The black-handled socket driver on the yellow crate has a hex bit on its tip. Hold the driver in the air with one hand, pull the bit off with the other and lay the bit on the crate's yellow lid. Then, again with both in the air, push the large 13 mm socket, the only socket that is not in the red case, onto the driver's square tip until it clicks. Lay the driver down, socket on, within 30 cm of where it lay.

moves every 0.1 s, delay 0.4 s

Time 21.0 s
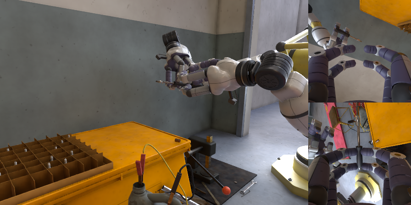C511 R537530518513574434467566568008t530483708i529516709m471519709r471482709e579539651 L535517475436512576433541438025t529525711i529474711m471474711r471526711e685577412

L464505532523492474500e484475503
L465507538515494483500e483473504
L473505537507496493500e486476502
L483507529502497498500e492483497
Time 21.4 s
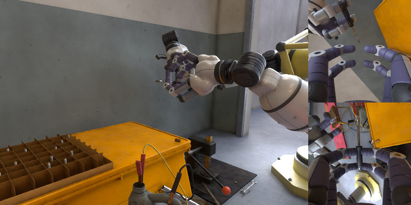C511 R537530518514574434467566568008t530483708i529516709m471519709r471482709e578539650 L520518485435514574473587460025t529525711i529474711m471474711r471526711e677568416

L493505515e497492494
L498502506
Ri500466475r500535477
hold
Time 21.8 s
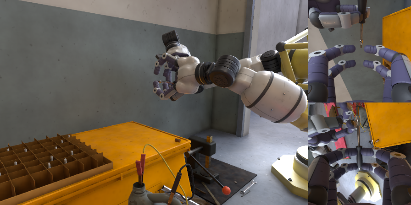C511 R537530518514574434468566568008t530483708i529516709m471519709r471482709e578539650 L506521501433514573495597477025t529525711i529474711m471474711r471526711e668555417

hold
hold
hold
hold
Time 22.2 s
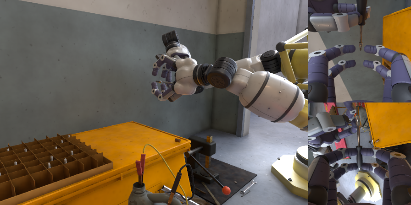C511 R537530518514574434468566568008t530483708i529516709m471519709r471482709e578539650 L505522502432514572495597477025t529525711i529474711m471474711r471526711e668554417

hold
L500503504501499499500
L499505508502497498500t500495500i500505500m500505500r500495500
L497505511502496498500
L495503509502497499500t500495500i500505500m500505500r500495500
L496502505t500497500i500505500m500505500r500495500
Lt500497500i500505500m500505500r500495500
Lt500497500i500505500m500505500r500495500
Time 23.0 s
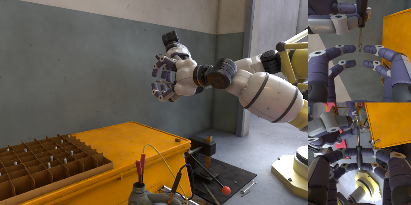C511 R537530518514574434468566568008t530483708i529516709m471519709r471482709e579539650 L505523505431514571498598478020t529523711i529477711m471477711r471523711e669555417

L501500500t500496500i500505500m500505500r500495500
Lt500501500i500500499m500505500r500495500
Li500500499m500505499r500495499
Lt500495497i500508496m500506496r500494496
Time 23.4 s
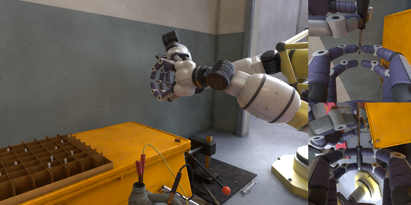C511 R537530518514574434468566568008t530483708i529516709m471519709r471482709e579539650 L503524506430513570498598480009t529518711i529483711m471484711r471516711e669556419

Lt500484491i500523487m500519487r500481487
Lt500477485i500535476m500531477r500469477
Lt500476484i500537473m500534475r500466475
R500500500500500501500 Lt500475483i500538472m500534475r500466475
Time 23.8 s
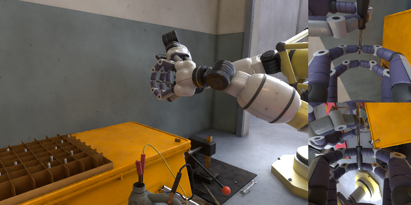C511 R537530518514574434468566568008t530483708i529516709m471518709r471482709e579539651 L504524506430513570498598480007t529517710i529484710m471489710r471511710e669556419

Li500539472
Lm500533476
Li500539471
hold
Rt500520487i500465474r500535478
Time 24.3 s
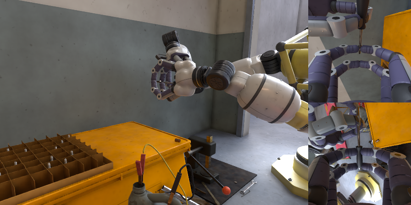C511 R537530518513574434468566568008t530483708i529516709m471518709r471482709e579539651 L504524506430513570498598480003t529514710i529486710m471491707r471509708e669556419

L499500500
L498500499
L496499498
L494499497
L493499498
L491499497500499500500
L490499497
L490499496t500478485i500535474m500530479r500469479e495489497
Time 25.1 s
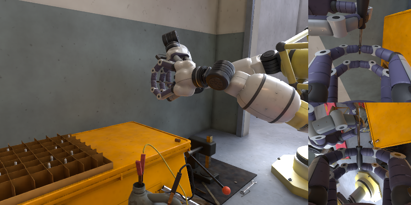C511 R537530518513574434468566568008t530483708i529516709m471518709r471482709e579539651 L503524506430513570498598480002t530514710i529487711m471491707r471509708e668555420

L493500497t500481487i500531478m500526483r500473483
L497500498t500484490i500527482m500522487r500477487
Lt500487492i500523486m500518490r500482490
Lt500489494i500519488m500515492r500485492
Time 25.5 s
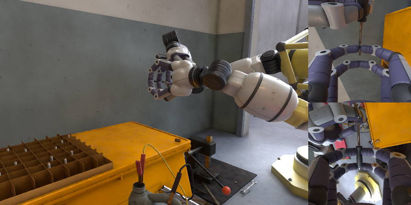C511 R537530518513574434467566568008t530483708i529516709m471518709r471482709e579539651 L500523505430513570498598480001t530514710i529487711m471491707r471509708e667552421

L500501498t500489493
L497505493r500484491
L493510486498500500500
L492522476490500502500
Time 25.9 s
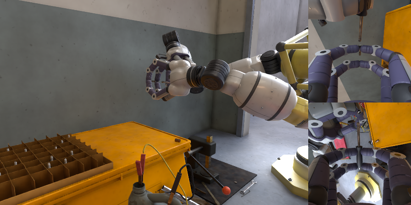C511 R537530518513574434467566568008t530483708i529516709m471518709r471482709e579539651 L498523504429513570499598480002t530514710i529487711m471491708r471510709e666550420

L493534469480501505500t500487492i500521486m500517490r500482489
L496545473472503506500t500485490i500525483m500521487r500479486
L500549484467505506500t500482489i500529480m500524484r500475484
L504548498464507506500t500480487i500532477m500528481r500472481
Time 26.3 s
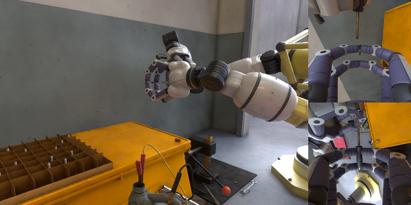C511 R537530518513574434467566568008t530483708i529516709m471518709r471482709e579539651 L496526500429515569498597477002t530515711i529487711m471491709r471510709e665549418

L506549507462508505500t500477484i500535473m500531478r500469477
L508548515463510503500t500475482i500538470m500534475r500466474
L511547519464512502500
L515546523466514501500
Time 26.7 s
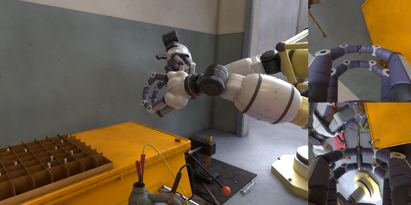C511 R537530518513574434467566568008t530483708i529516709m471518709r471482709e579539651 L495546490430535563486579441002t530515711i529487711m471491708r471509709e665544412

L519544527469514499500r500466475
L526541531474512498500
L530538532480511498500
L526532525489506498500
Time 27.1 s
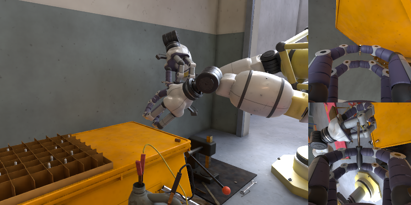C511 R537530518513574434467566568008t530483708i529516709m471518709r471482709e579539651 L499568496436560548470538413002t530514710i529487711m471491708r471510708e661536415

L517526516t500481487i500530478m500526482r500473482
L507514506t500493496i500512494m500510495r500490495
R500499500 L502507501t500501500i500499500m500500501r500500501
L501502500501501498500t500503500i500497500m500498500r500502500
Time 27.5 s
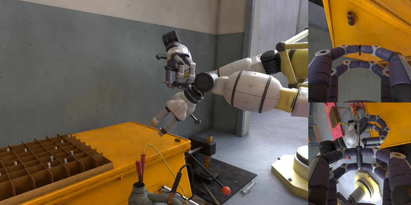C511 R537530518513574434467566568008t530483708i529516709m471518709r471482709e579539651 L510585508442574535455507411002t530514711i529487711m471491708r471509708e660536420

Lt500505500i500495500m500496499r500504499
Lt500513500i500486500m500485500r500514500
Lt500510500r500514501
Li500492499m500489501
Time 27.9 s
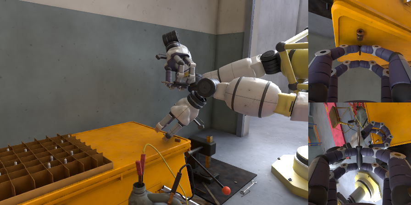C511 R537530518513574434467566568008t530483708i529516709m471518709r471482709e579539651 L513591511443575534454506411004t530515711i529486711m471490710r471511710e661538421

Lm500495501
hold
Rt500520488i500465473m500464475 Lr500501500
hold
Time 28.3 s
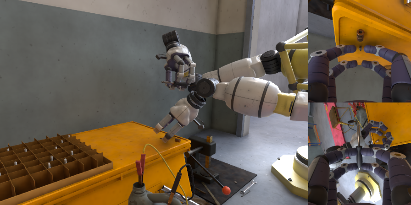C511 R537530518513574434467566568008t530483708i529516709m471518709r471482709e579539651 L513591511444575535454507411026t530527711i529475711m471478709r471522710e661538421

Lt500499500e499496498
Le498489495
Le497485493
Le497484493
L502498499500501498500e496484495
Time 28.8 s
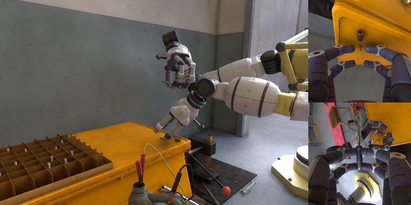C511 R537530518513574434467566568008t530483708i529516709m471518709r471482709e579539651 L513591511444575535454507411030t530528711i529472710m471473710r471527710e661538421

L505495497499501496500e496484497
L510493494498502493500e495483501
L515495492498503489500
L518499491497503487500
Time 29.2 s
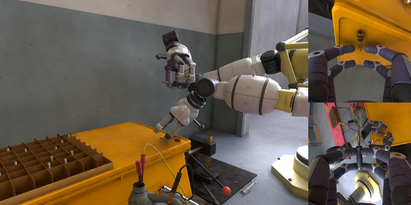C511 R537530518513574434467566568008t530483708i529516709m471518709r471482709e579539651 L514591511444575534454507411029t530527711i529472710m471473710r471527710e660533418

L519505492497503488500
L515509493498502492500
L510511495499501495500t500495500i500505500m500505500r500495500
L505510497
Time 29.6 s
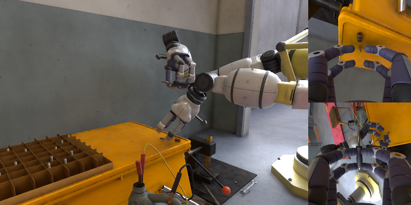C511 R537530518513574434467566568008t530483708i529516709m471518709r471482709e579539651 L520590507455583534453510412029t530527711i529472710m471473710r471527710e658525418

Lt500496500i500505500m500505500r500495500
L500501500t500497500i500505500m500505500r500495500
Lt500497500i500505500m500505500r500495500
Lt500497500i500505500m500505500r500495500
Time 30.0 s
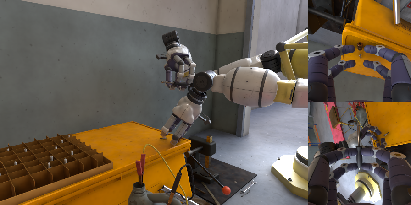C511 R537530518513574434467566568008t530483708i529516709m471518709r471482709e579539651 L525593505462587533452512413023t530524711i529475710m471475710r471525710e658525418

Lt500497500i500505500m500505500r500495500
Lt500502500i500499500m500505500r500495500
Lt500502500i500499500m500505500r500495500
Lm500505500r500495500
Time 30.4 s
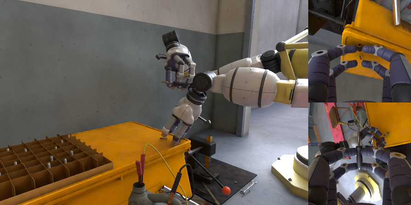C511 R537530518513574434467566568008t530483708i529516709m471518709r471482709e579539651 L525594505463587533452512413013t530520710i529481710m471482710r471519710e658525419

Lt500499500i500501500m500500499r500500499
Lt500495498i500507497m500504497r500496497
Lt500494498i500509496m500506496r500494496
hold
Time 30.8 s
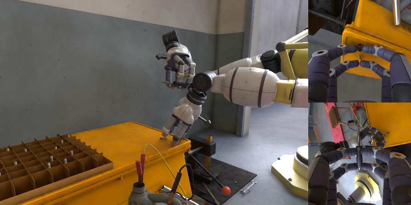C511 R537530518513574434467566568008t530483708i529516709m471518709r471482709e579539651 L525594505463587533452512413014t530520710i529481711m471488710r471513710e658525419

Lr500494498
Lt500495498m500506498
Li500508496r500494497
Rt500520489i500464472r500535479 Lm500506497
Lm500507496
Lt500495497i500509496r500493496
R500500501500499500500 Lt500494497
R500500506501495500500 L500498500i500510495
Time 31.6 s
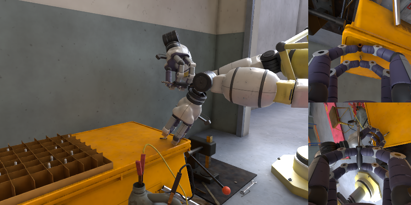C511 R537530518513574434467566568008t530483709i529516709m471518709r471482709e579539651 L525594505463587533452512413009t530518710i529483710m471490709r471510709e658525419

R501501509502492500500 L500495500m500508496r500492496
R501500507 L500489500499502502500
R500500502501498500500 L499484500497508505500t500493496i500511495m500509495r500491495
L498483499492520513500t500495497i500508496m500506497r500494497
L497484498487532521500t500494497i500510496m500508497r500492497
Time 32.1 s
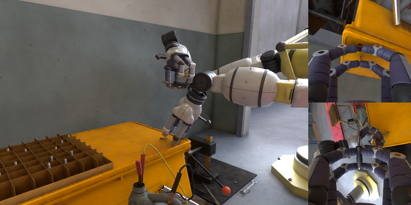C511 R537530520516575435464565566008t530483709i529516709m471518709r471482709e578539650 L525593505463587533452512413009t530518710i529483710m471490709r471510709e658525419

L496485497484537526500t500492496i500511494m500509495r500491495
L495485496483538527500i500513493m500511494r500489494
L495484497482536527500t500490494i500514492m500512493r500488493
L495485497481534526500t500489494i500516492m500514493r500486493
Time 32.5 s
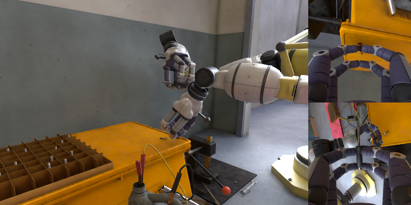C511 R537530521518575437462565566008t530483709i529516709m471518709r471482709e578538649 L524586505457584534430493429009t530518710i529483711m471490710r471510710e659523412

L495484497479533528500i500517491m500514492r500486492
L495484496478531527500
L495483496476530528500t500489493
L494482496476529529500
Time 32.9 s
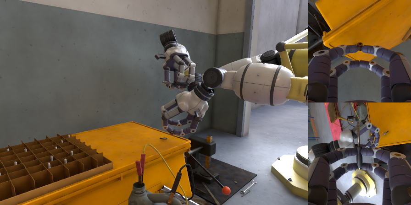C511 R537530521518575437462565566008t530483709i529516709m471518709r471482709e578538649 L521579504444574538417447482009t530518711i529483711m471490709r471510709e662522401

L494482495474528529500e506484481
L494483496473526529500e505480484
L494480496472524529500e504478486
L495482496471523529500e503479488
